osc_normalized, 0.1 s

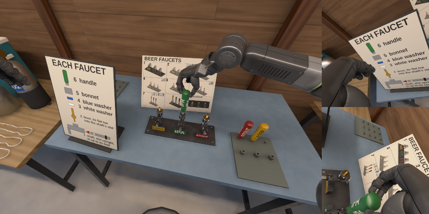R 480 -186 262, -1 0 -100, 82 57 -1, 24, tips 15 28 124, 24 68 125, 6 66 125, -10 40 59, -21 40 54. L 341 269 423, 0 0 -100, -100 0 0, 96, tips 15 12 123, 21 -106 124, 4 -106 125, -13 -107 122, -28 -104 102. Base. Head -9 45. Camera 71 -13 618, 69 -11 -71, -16 -99 0

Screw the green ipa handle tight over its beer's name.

[0.000, 0.000, 0.000, 0.000, -0.001, -0.289, 0.79, 0.001, -0.014, 0.007, 0.000, 0.007, -0.001, 0.001, 0.007, 0.000, 0.000, 0.000, 0.000, 0.000, 0.000, 0.000, 0.000, 0.000, 0.000, 0.000, 0.000, 0.000, -1.00, 0.000, 0.000, 0.000, 0.000, 0.000, 0.000, 0.000, 0.000, 0.000, 0.000, 0.000, 0.000, 0.000, 0.000, 0.000, 0.000, 0.000, 0.000, 0.000, 0.000]
